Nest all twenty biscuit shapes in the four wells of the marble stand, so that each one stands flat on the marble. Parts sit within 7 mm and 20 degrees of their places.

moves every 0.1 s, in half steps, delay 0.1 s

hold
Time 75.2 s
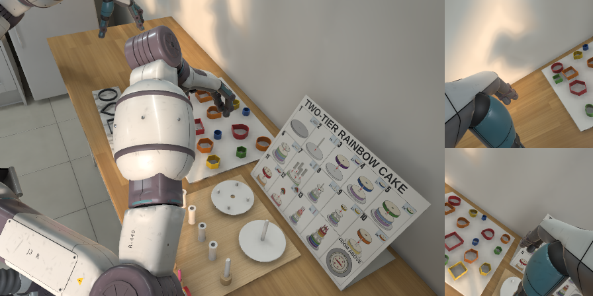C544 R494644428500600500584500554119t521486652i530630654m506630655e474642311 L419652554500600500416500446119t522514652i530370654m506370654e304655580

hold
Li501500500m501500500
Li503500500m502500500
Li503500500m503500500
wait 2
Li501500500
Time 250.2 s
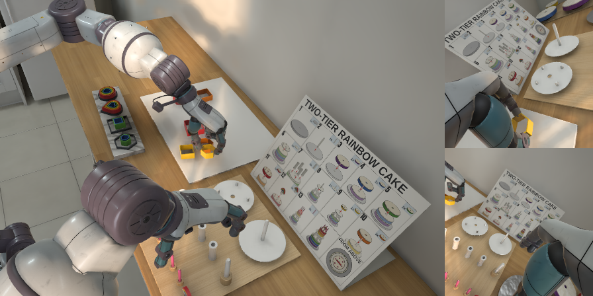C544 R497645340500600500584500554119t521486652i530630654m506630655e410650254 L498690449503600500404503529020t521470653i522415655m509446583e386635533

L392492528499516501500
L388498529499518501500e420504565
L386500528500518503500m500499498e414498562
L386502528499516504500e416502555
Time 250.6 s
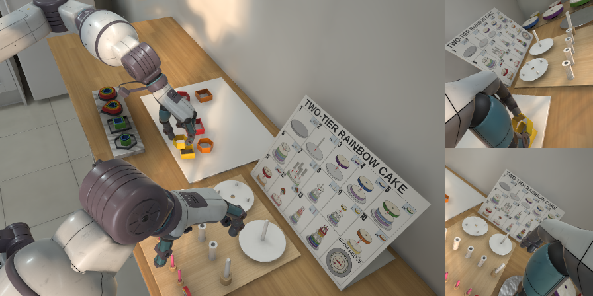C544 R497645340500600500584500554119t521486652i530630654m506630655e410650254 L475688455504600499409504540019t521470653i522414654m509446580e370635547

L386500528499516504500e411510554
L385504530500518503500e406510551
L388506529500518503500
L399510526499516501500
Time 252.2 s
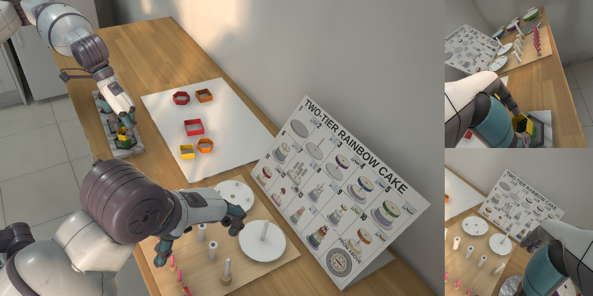C544 R497645340500600500584500554119t521486652i530630654m506630655e410651255 L432692466502600499421502562020t521470653i522414654m509445579e332640566

L500512500
L499512501
L499512501500496500500
L499510501
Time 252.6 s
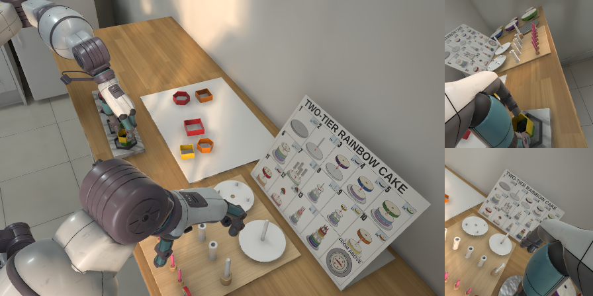C544 R497645340500600500584500554119t521486652i530630654m506630655e410651255 L432695466502600499422502562020t521470653i522414654m509445579e332642566

L499510501500496500500
L499512501
L499512501
L500512500
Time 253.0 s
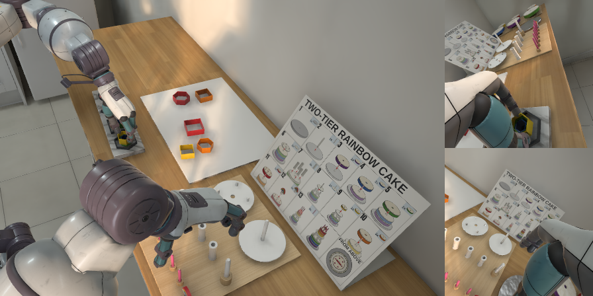C544 R497645340500600500584500554119t521486652i530630654m506630655e410651255 L432697466502600499420502560020t521470653i522414654m509445579e332643567

L500512500
L500512500
L500508500
L500500500
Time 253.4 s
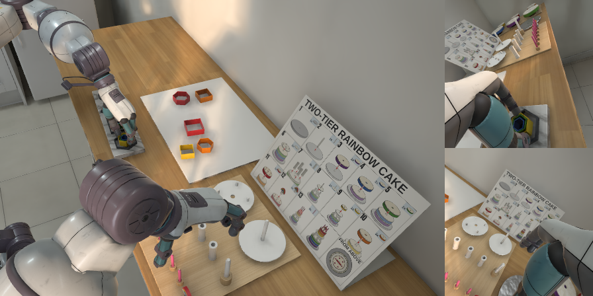C544 R496645340500600500584500554119t521486652i530630654m506630655e410651255 L432699466502600499420502560020t521470653i522414654m509445579e332644567

hold
hold
hold
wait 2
Lt501496499i501504499
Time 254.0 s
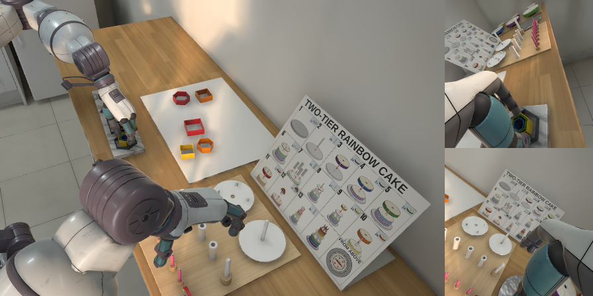C544 R497645340500600500584500554119t521486652i530630654m506630655e410651255 L432699466502600499420502560020t521470653i522414654m509445579e332644567

L500502500t500499500i500501500
Lt500501500i500499500
hold
Lt500502500i500499500
hold
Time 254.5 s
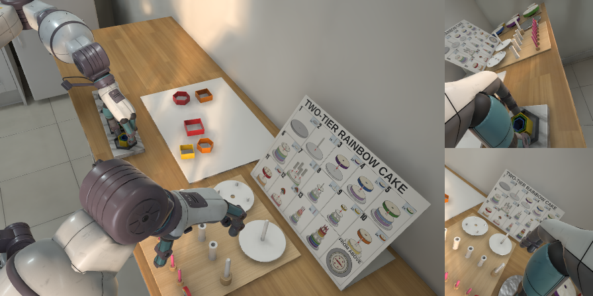C544 R497645340500600500584500554119t521486652i530630654m506630655e410651255 L432699466502600499420502560021t521470653i522412655m509445579e332644567

Lt500507500i499496500m500500501
L500498500t500512501i499491500m500501507
L500482500t500511501i499491500m500502509
L501466501t500506500m500501509
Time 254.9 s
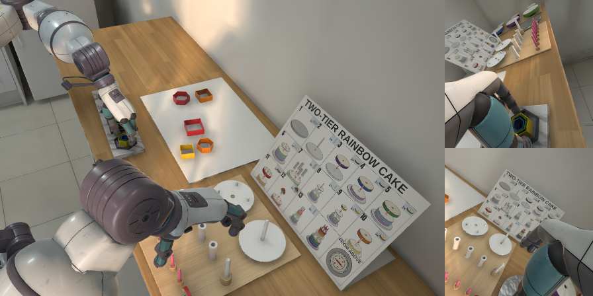C544 R497645340500600500584500554119t521486652i530630654m506630655e410651255 L432699466502600499420502560033t521479653i521406655m509446583e332644567

L506458500500498500500m500499507
L517460499500494500500
L545464498499492501500m500499503e535474486
L576468497499490501500e559476478
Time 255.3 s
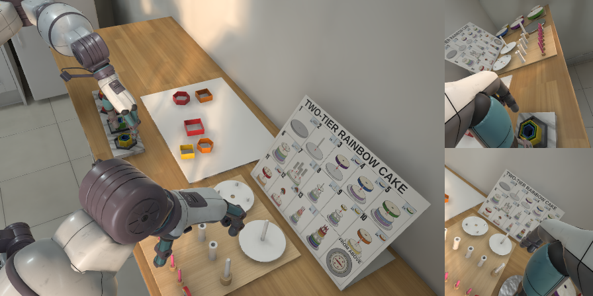C544 R496645340500600500584500554119t521486652i530630654m506630655e410651255 L434690466502600499418503558038t521482653i521402655m509446591e333641566

L602480496500486500500e578484469
L619494496501484499500e585488464
L624498496501484499500e588486459
L623504497501484499500e589498454
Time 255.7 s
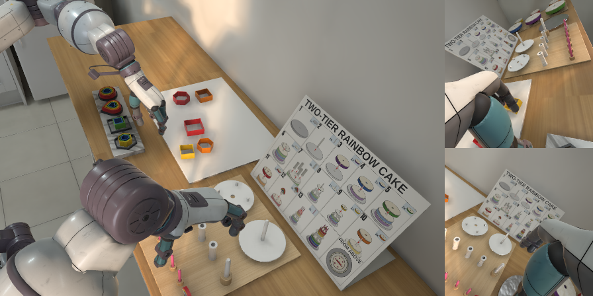C544 R497645340500600500584500554119t521486652i530630654m506630655e410651255 L457686466501600498413502549038t521482653i521402655m509445592e349637560

L623506497501484499500e586504452
L623510497500484497500e580500449
L610516496501486496500
L590522497503488497500
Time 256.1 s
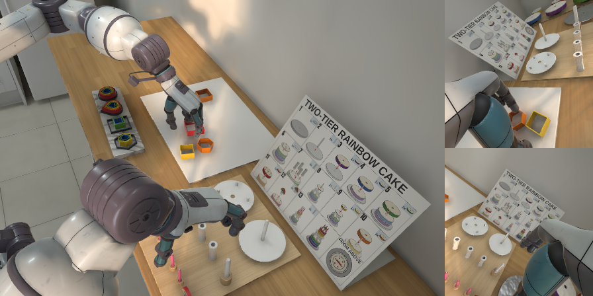C544 R497645340500600500584500554119t521486652i530630654m506630655e411651255 L484687465501600498408501539038t521482653i521402655m509445592e368636549

L564524499503490497500
L543520501501492496500
L520512502
L504504501
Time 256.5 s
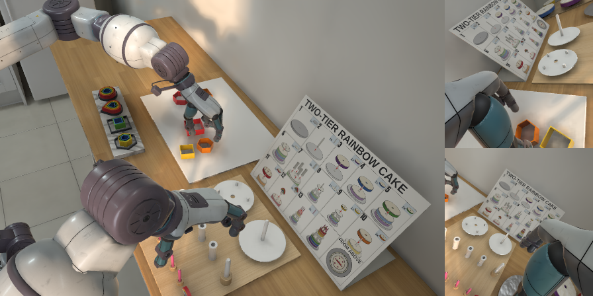C544 R497645340500600500584500554119t521486652i530630654m506630655e410651255 L497692464501600499405502533038t521482653i521402655m509445593e378639541

hold
hold
L500516506500502500500
L500528511e495510506
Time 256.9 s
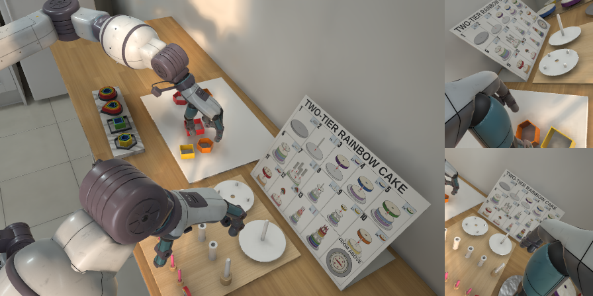C544 R497645340500600500584500554119t521486652i530630654m506630655e410651255 L497692465502600499406502533038t521482653i521402655m509445592e378639541

L500532508
L500526503
L499528499
L500524500
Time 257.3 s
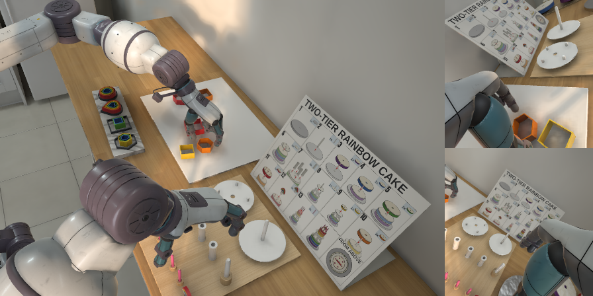C544 R497645340500600500584500554119t521486652i530630654m506630655e410651255 L497699466502600499406502533038t521482653i521402655m509445593e378642542

L500516500
hold
hold
hold
hold
